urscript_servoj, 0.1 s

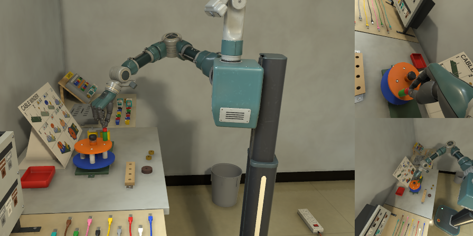R joints 110 44 -121 104 102 -33 -3, 547 -63 985, 1 0 -100, 56 83 1, 0, tips 15 40 124, 17 51 126, 6 43 69, -10 40 61, -21 40 55. Torso joints 708. Base. Camera 134 1171 1456, 8 -94 -32, -99 -10 3
servoj([1.9184, 0.7723, -2.1183, 1.8173, 1.7745, -0.5745, -0.0500])
rq_move(255)
set_thumb([0.015, 0.040, 0.124])
set_index([0.017, 0.051, 0.126])
set_middle([0.006, 0.043, 0.069])
set_ring([-0.010, 0.040, 0.061])
set_little([-0.021, 0.040, 0.055])
set_torso([0.708])
set_base([0.000, 0.000, 0.0000])

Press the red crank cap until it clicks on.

servoj([1.9063, 0.7712, -2.1218, 1.8147, 1.7639, -0.5644, -0.0485])
set_thumb([0.015, 0.045, 0.122])
set_index([0.017, 0.047, 0.124])
set_ring([-0.010, 0.041, 0.061])
